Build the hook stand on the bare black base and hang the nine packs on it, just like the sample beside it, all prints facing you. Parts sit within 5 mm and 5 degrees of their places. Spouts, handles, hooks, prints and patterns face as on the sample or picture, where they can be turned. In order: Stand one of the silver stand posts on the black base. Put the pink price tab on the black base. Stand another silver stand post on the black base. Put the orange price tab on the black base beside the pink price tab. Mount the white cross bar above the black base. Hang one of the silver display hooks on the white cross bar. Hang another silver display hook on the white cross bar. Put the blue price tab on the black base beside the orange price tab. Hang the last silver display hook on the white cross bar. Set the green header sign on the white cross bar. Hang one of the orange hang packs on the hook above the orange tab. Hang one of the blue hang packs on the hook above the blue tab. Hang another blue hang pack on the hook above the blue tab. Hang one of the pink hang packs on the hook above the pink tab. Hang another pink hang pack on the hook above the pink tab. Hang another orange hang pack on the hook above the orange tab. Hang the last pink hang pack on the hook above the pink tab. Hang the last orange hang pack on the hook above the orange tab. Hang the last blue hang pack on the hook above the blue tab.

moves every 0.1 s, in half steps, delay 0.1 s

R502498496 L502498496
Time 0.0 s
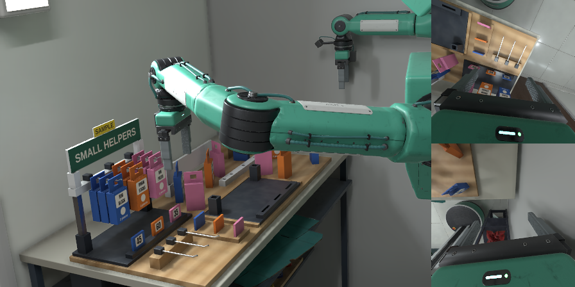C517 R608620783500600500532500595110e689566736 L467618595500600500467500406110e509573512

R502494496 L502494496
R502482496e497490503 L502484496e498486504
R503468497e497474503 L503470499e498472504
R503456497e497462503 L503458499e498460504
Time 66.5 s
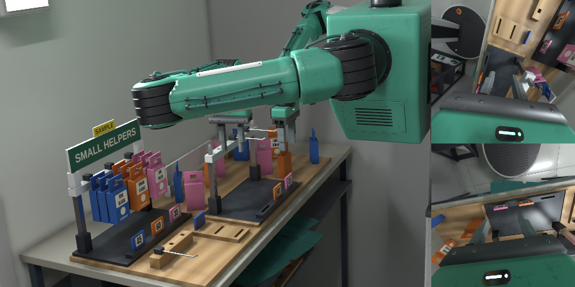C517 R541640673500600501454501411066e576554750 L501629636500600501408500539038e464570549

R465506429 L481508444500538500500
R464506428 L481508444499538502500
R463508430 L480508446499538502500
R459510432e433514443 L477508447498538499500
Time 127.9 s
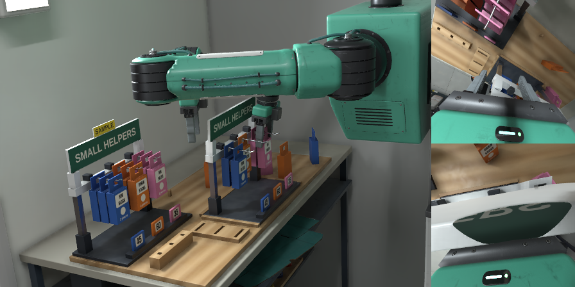C517 R525639689486599508546500589055e596590754 L475620649500600500511500599072e464558557

hold
hold
R502488496
R504472495
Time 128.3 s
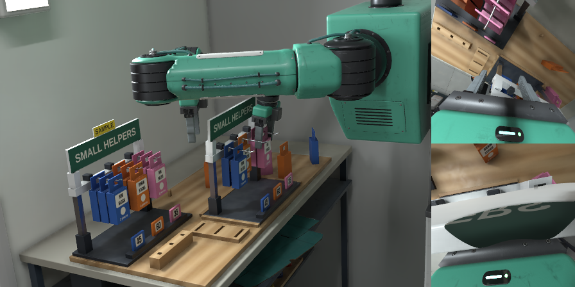C517 R526639689486599508546500589072e596590754 L475620649500600500511500599072e464558557

R507456494e489476504
R509444495
R513436501499500497500
R520434513498502495500
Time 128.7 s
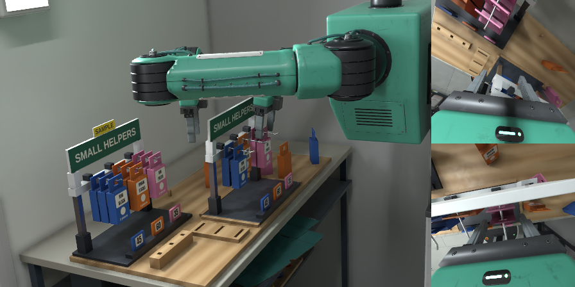C517 R527630688486599508546500589072e595586755 L475620649500600500511500599072e464558557

R528440527495504491500
R535454539491504485500
R547484548487504479500
R555518554486504477500
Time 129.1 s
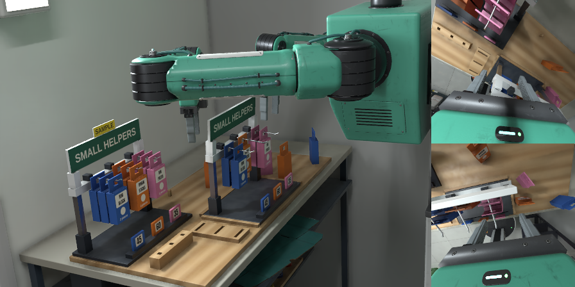C517 R533619695494600503549500587072e601579758 L475620649500600500511500599072e464558557

R557550555485506474500
R553570553484508471500
R533582549487506475500
R504586545492502483500e511520496
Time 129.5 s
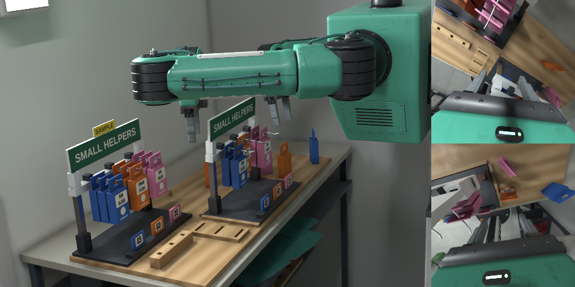C517 R545633709516598490553500585072e618582760 L475620649500600500511500599072e464558557

R482574538497502492500
R474552526
R479530513
R492512503
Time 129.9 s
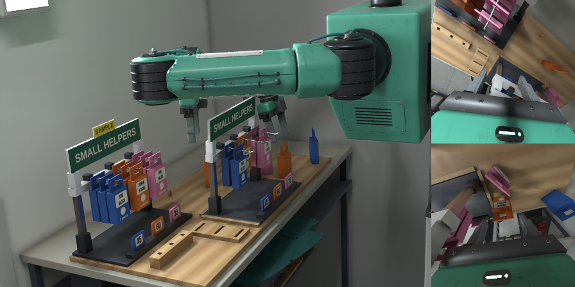C517 R540646715520597488553499585072e616585759 L475620650500600500511500599072e464558557

hold
hold
hold
hold
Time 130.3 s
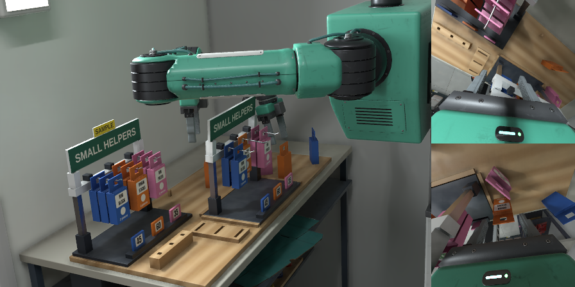C517 R540646715520597488553499585072e616585759 L475620649500600500511500599072e464558557

R499496497
hold
R499496497
hold
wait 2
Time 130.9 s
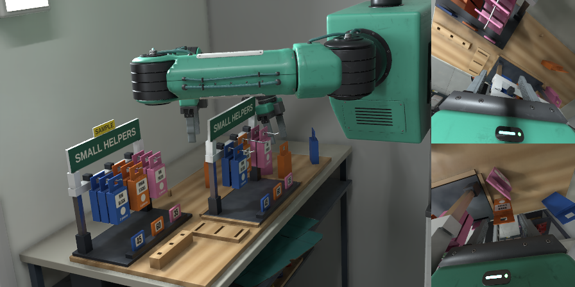C517 R540646715520597488553499585072e615585759 L475620649500600500511500599072e464558557

R508518492
R514538488
R515552489
R515554491
